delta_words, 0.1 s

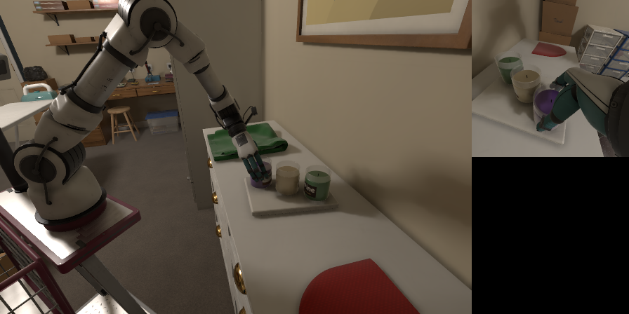R 65 415 713, 42 91 3, 6 0 -100, 84, tips 15 -1 125, 22 99 126, 4 97 126, -13 98 122. Camera 497, -2 46 89, 100 5 0

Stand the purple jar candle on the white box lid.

R left 4 up 17 tipaway 0 open 7t502497499i499504499m500509500r500507500
